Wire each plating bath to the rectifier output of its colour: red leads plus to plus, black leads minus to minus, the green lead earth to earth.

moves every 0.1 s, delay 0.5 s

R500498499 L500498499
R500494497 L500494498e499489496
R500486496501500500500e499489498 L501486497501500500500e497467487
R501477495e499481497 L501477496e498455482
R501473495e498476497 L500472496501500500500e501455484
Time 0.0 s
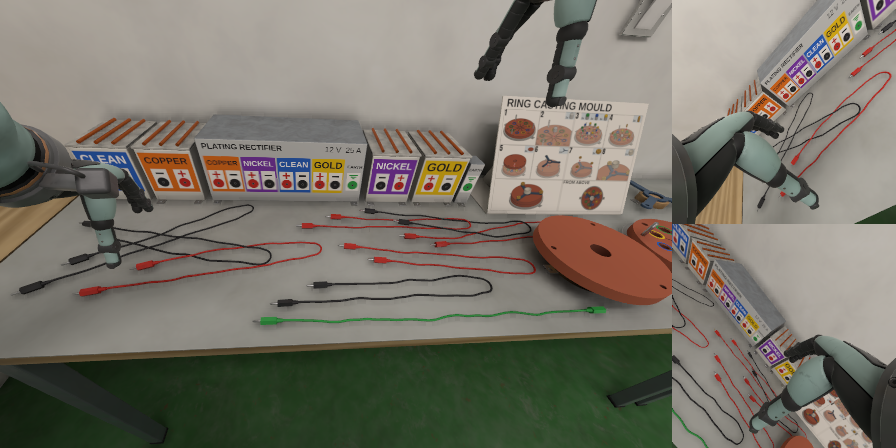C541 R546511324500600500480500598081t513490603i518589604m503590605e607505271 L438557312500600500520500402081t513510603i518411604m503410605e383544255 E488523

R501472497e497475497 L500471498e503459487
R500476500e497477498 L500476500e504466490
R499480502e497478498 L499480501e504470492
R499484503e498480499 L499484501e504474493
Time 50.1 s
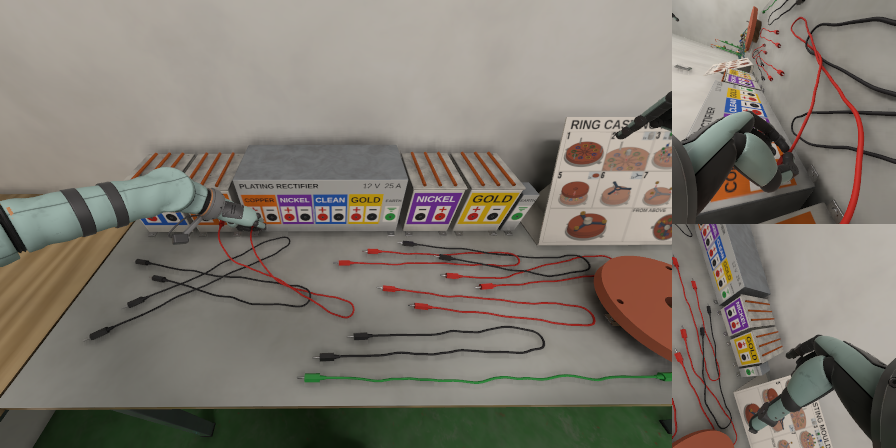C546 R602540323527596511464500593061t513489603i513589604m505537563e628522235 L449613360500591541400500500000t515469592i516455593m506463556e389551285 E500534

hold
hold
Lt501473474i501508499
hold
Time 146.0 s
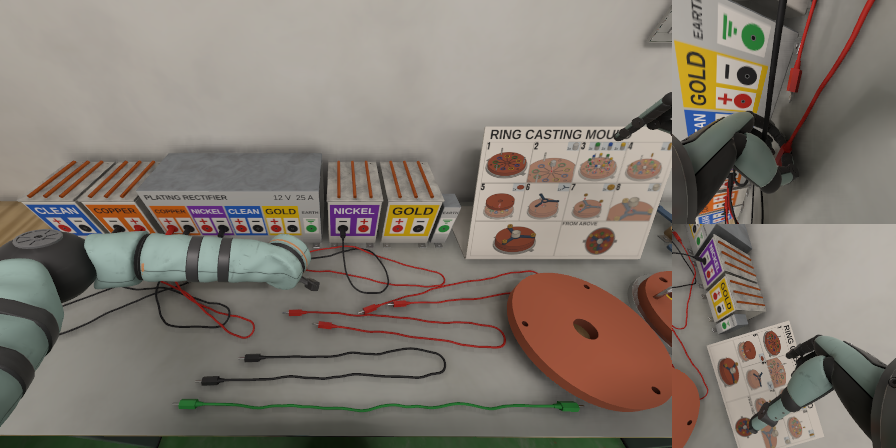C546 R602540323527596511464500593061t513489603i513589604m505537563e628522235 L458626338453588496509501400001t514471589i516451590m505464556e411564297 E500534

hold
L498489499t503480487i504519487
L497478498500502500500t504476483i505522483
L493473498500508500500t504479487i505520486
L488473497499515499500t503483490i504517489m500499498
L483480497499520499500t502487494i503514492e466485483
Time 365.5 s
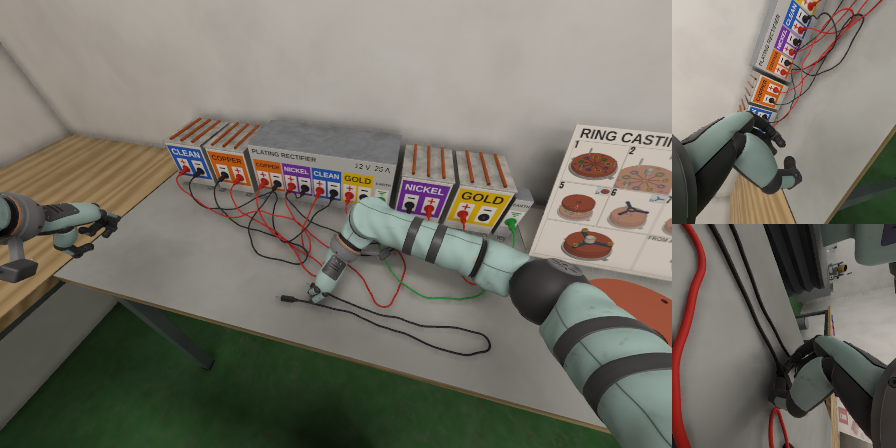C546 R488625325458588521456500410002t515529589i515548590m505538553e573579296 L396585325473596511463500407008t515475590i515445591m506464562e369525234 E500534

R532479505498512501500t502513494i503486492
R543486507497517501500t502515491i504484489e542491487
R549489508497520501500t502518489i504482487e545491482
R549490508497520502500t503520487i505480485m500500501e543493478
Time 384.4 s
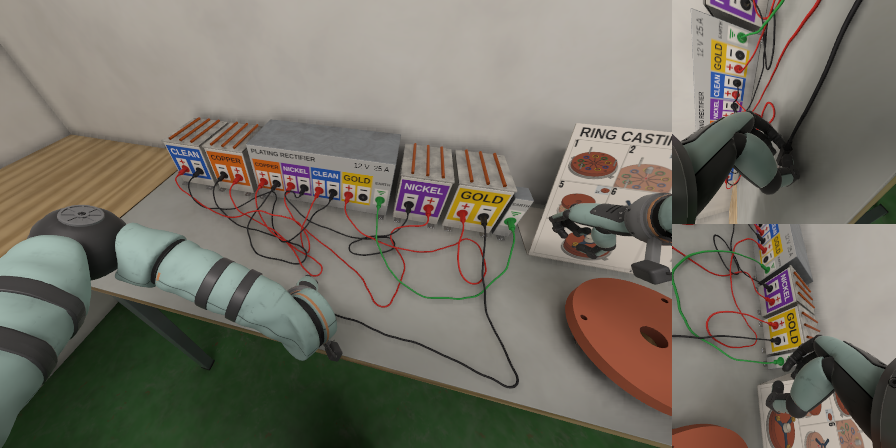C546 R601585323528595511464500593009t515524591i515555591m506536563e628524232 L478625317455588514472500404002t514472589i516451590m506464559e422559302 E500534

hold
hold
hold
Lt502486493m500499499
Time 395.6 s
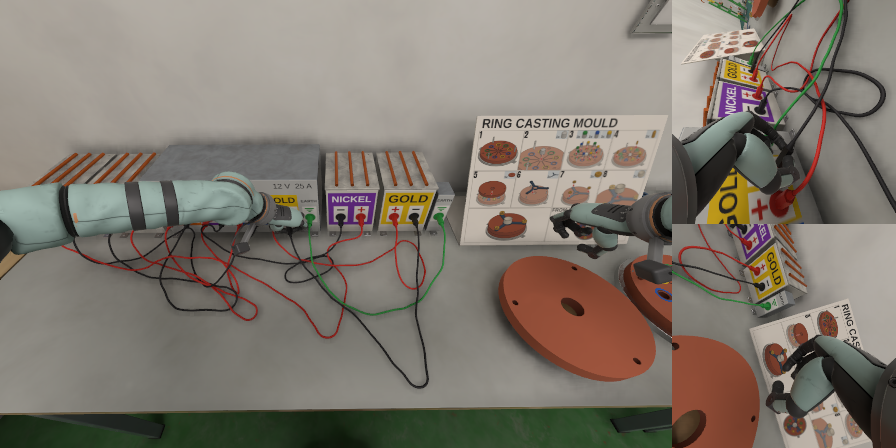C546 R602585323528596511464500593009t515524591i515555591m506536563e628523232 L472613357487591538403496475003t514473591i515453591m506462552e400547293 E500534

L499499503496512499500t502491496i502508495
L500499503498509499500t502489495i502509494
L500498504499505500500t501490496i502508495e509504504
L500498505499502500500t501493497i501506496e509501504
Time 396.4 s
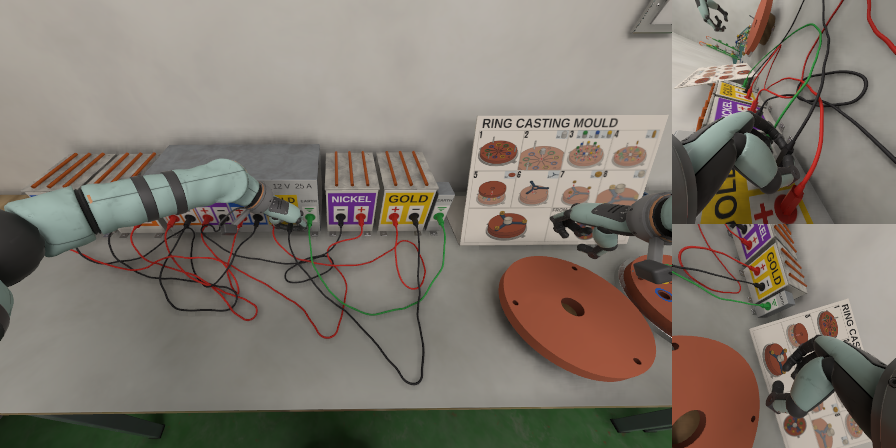C546 R602585323528596510464500593009t515524591i515555591m506536563e629523232 L473613359498595531400497503003t514472591i516453591m506462552e403553295 E500534

Lt500490495i500509495
Lt501486493i502513493m500501501
L499498502t503478486i505519485
L498497504t505471478i507525476
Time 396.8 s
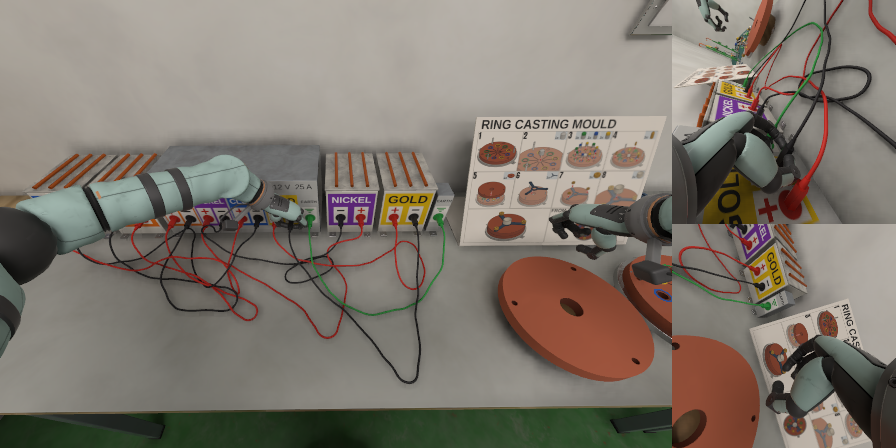C546 R602585323528596511464500593009t515524591i515555591m506536563e629524232 L473614361498595530400497504003t515473591i517453591m506462552e406554296 E500534

L498497506t504472479
L498499506i507526475
L497498506
L497498507
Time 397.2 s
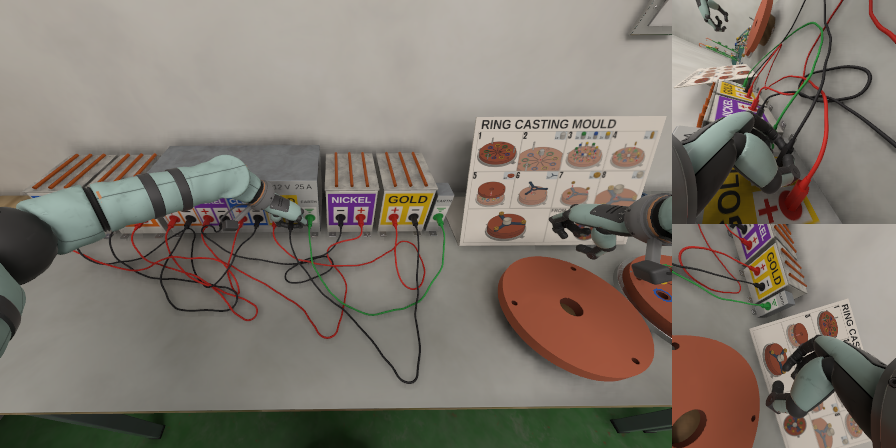C546 R602585323528596511464500593009t515524591i515555591m506536563e628524232 L473614361498595531400497504002t515472590i515453591m506462552e406554296 E500534

L498499509
L498499510
hold
hold
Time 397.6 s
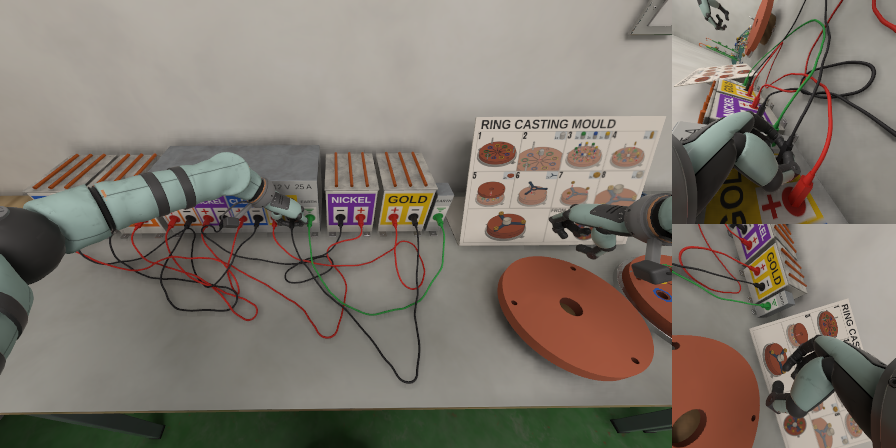C546 R601585323528596511464500593009t515524591i515555591m506536563e628524232 L473614363498595530400497504000t517470589i516452591m506463553e407554297 E500534

hold
L499498502t499486492i503516490
L499498498t499500500i500501500
L499498498t500501500i500499500
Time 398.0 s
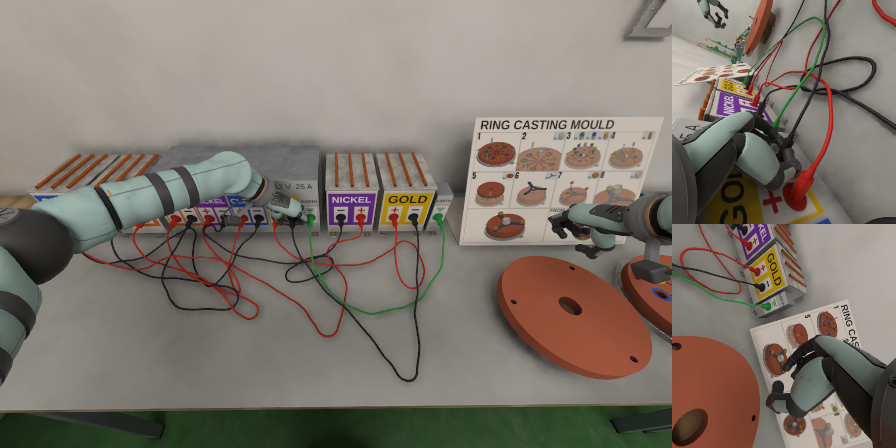C546 R602585324528596511464500593009t515524591i515555591m506536563e629524234 L473614366498595531400496504000t520468588i516451591m506463553e409556299 E500534

Lt500501500
Lt500501499i500499499
L499498498t500502500i500498500
L499498495502499500500t500503500i500498499
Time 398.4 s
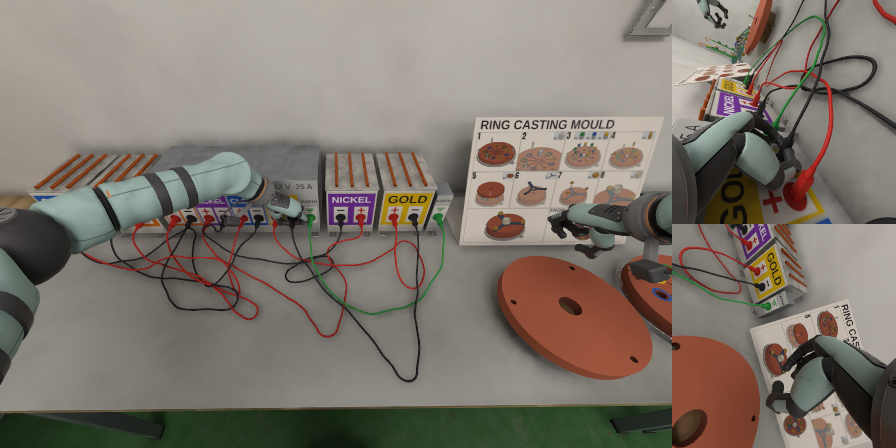C546 R602585324528596511464500593009t515524591i515555591m506536563e629524233 L472614365498595531400497504000t520468588i515451592m506463553e408555298 E500534

L500498491504499500500
L499498490505499500500
L499498490505498500500t500502500
L500497490505498500500t499500500m500500501
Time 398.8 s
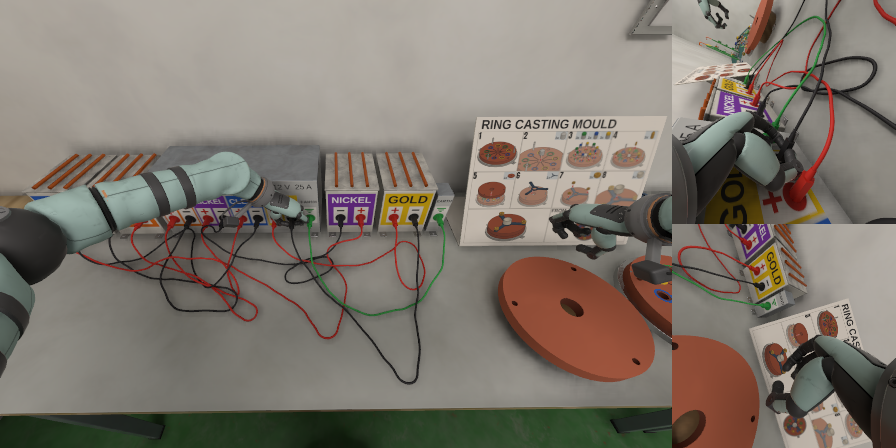C546 R602585323528596511464500593009t515524591i515555591m506536563e629524232 L472614364498595531400497504002t520471588i515449592m506463553e407555297 E500534

L500497490504499500500m500500502
L500498494t497500501m500501505
Lt496501502m500500505
Lm500500505
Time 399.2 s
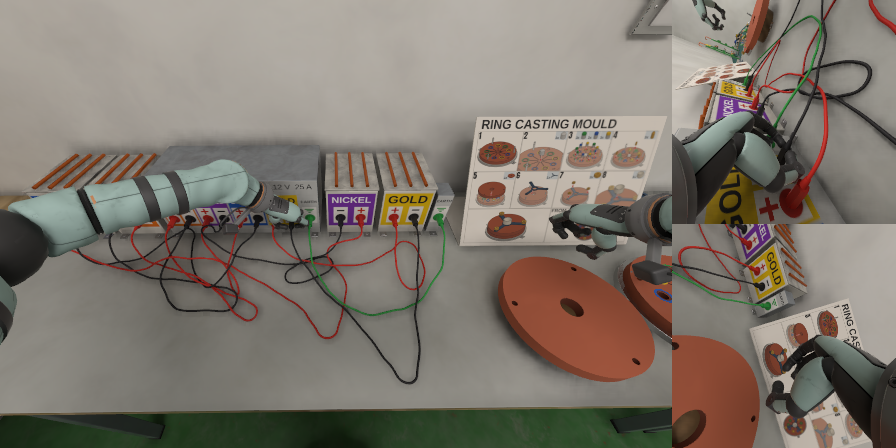C546 R602585323528596511464500593009t515524591i515555591m506536563e629523232 L472613361497593536400496502005t520473588i515447591m506463553e404553295 E500534

Lm499500505
Lt499498501i500502501
Lt499495500i500504500
Li500505500m500500501
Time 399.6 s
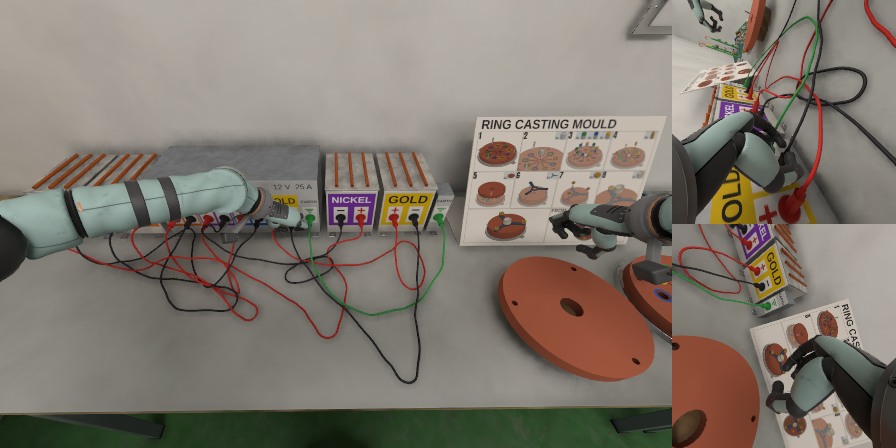C546 R602585323528596511464500593009t515524591i515555591m506536563e629524232 L473613358496591541400496500005t518473589i515447591m506463556e401551294 E500534

Li500505500
Lt500498500i500505500
Lt500498500i501505500
Lt500497500i500501499
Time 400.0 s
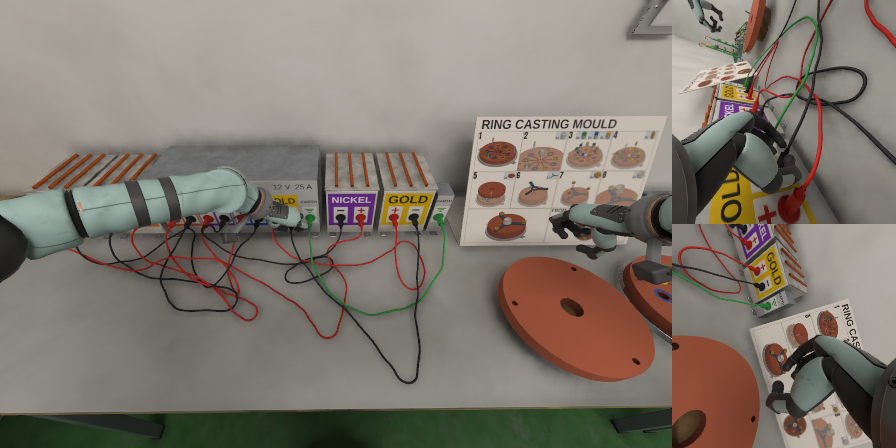C546 R602585323528596511464500593009t515524591i515555591m506536563e629524232 L473613358497591540400496500005t515473590i515448592m505464562e401551293 E500534

Lt501491494i502511493m500500499
Lt503479485i505521483m500500497
Lt505472475i507527473
Lm500500497
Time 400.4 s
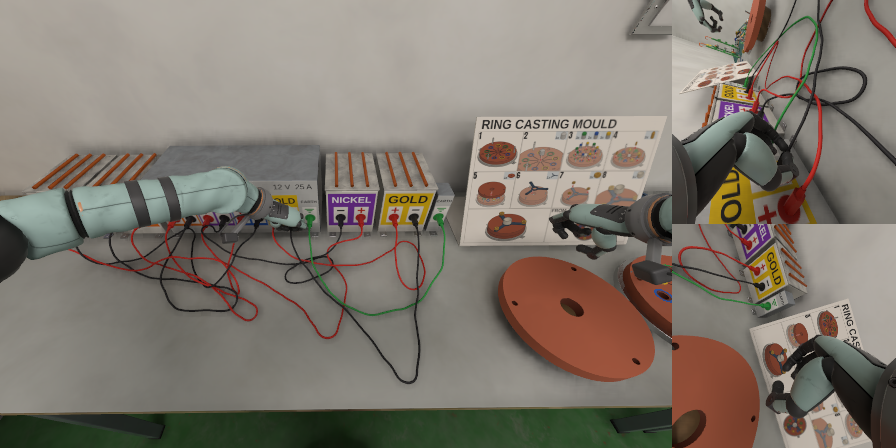C546 R602585323528596511464500593009t515524591i515555591m506536563e629524232 L473613358497591540400496500000t515469590i515453592m505464562e401551293 E500534

Lm500500497
Lt506471474i507528472
Lm500500497
hold
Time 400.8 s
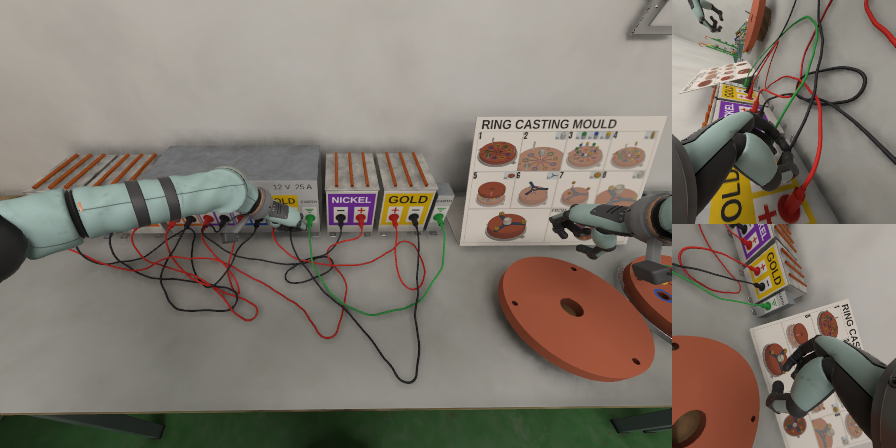C546 R602585323528596510464500593009t515524591i515555591m506536563e629524232 L473613358497591540400496500000t515469591i516454592m505464560e401551293 E500534

Lt506471473i508529471m500500498
Li508529470m500500498
L499499501
L498499502
L498499504m500499499
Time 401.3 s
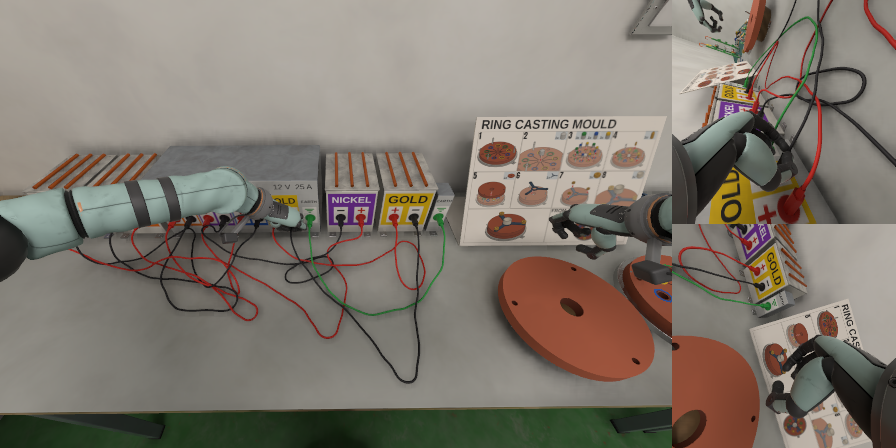C546 R602585323528596511464500593009t515524591i515555591m506536563e629524232 L473613358497591540400496500000t515468591i516453593m505464557e401551294 E500534

L498499506
L498500508
L499500508
L499498508t504474477i507528473
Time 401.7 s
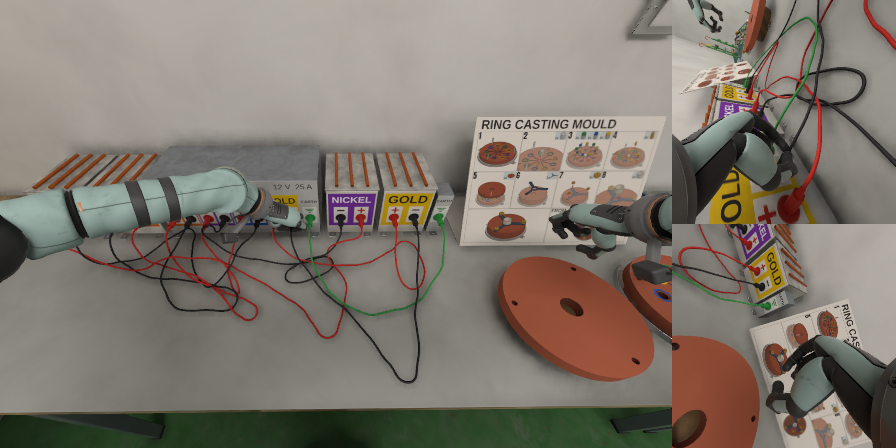C546 R602585323528596511464500593009t515524591i515555591m506536563e629524232 L472613358497591540400496500000t515468591i516453593m505463554e401551294 E500534

L498498509501499499500
hold
hold
hold
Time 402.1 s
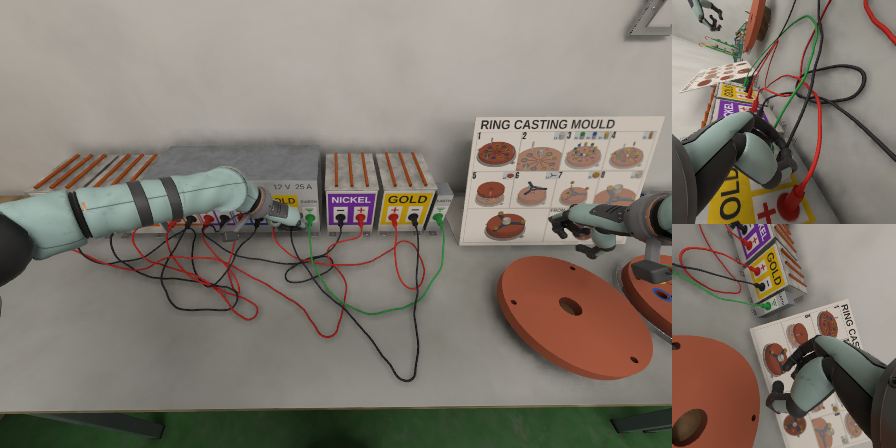C546 R602585323528596511464500593009t515524591i515555591m506536563e629524233 L472614360497592540400496500000t516465589i516454592m505463553e401552295 E500534

hold
L499498502t503477481i506526477e501496501
L499498499t500488492i503515489m500501504
L499498498t498504500i499499498m500501507
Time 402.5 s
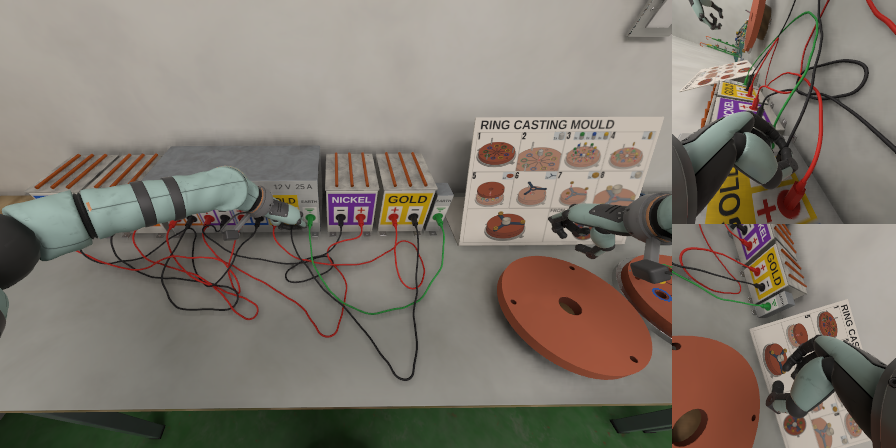C546 R602585323528596511464500593009t515524591i515555591m506536563e629524234 L472614362497591541400497500000t517465589i516454591m505463553e402553295 E500534

Lt498510502i499492500m500499506
L499498499t498510502i499491500m500500505
Lt499509502i499491501
Lt499504501i499497501m500501502
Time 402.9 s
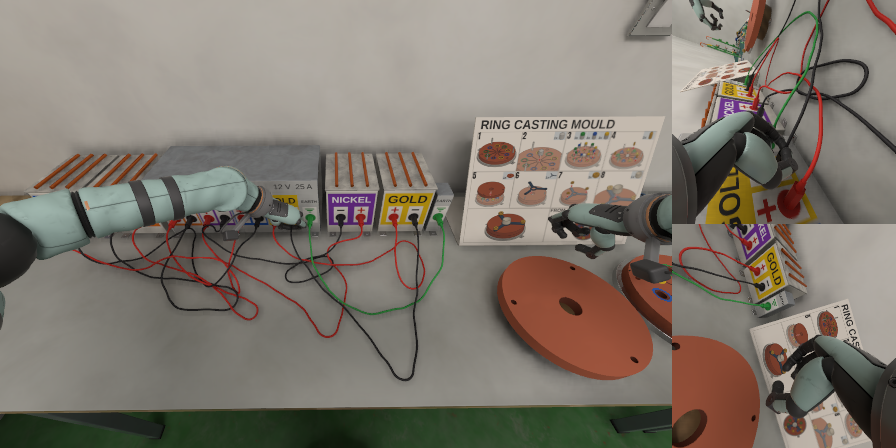C546 R602585323528596511464500593009t515524591i515555591m506536563e629524233 L472614361497591541400497500000t517465589i516454591m505463553e402552295 E500534

hold
L499497498i500502500m500500501
L499489493
L499479487
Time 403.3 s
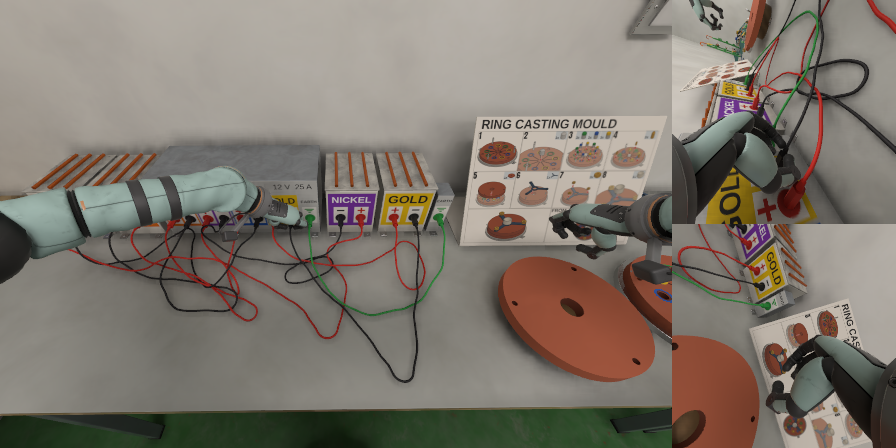C546 R602585323528596511464500593009t515524591i515555591m506536563e629524232 L472613360497591541400497500006t515474590i515446591m505463561e401551294 E500534

L492471480500496500500t500499500
L483469475499492500500
L470472476498486499500
L458476479498481499500
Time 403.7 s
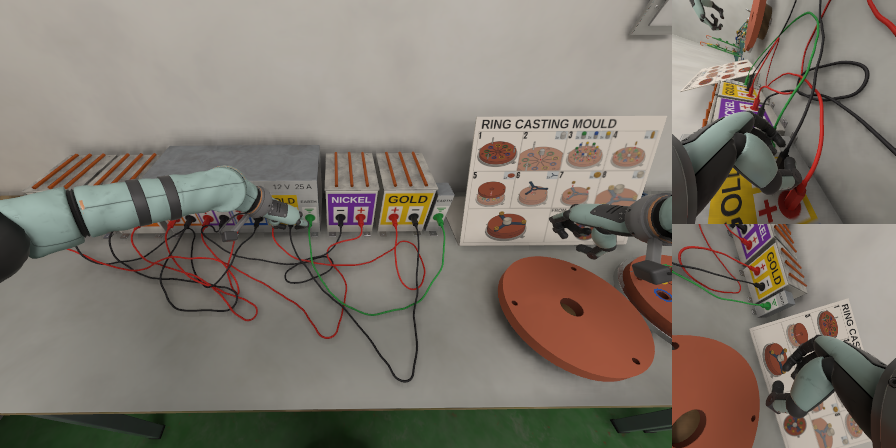C546 R602585323528596510464500593009t515524591i515555591m506536563e629523232 L472612359497591541400497500009t514477591i514445592m505464562e400550293 E500534

L452479481497479499500e472478467
L451481482497478498500e474480465
L451483482498477498500
L451484481498477499500
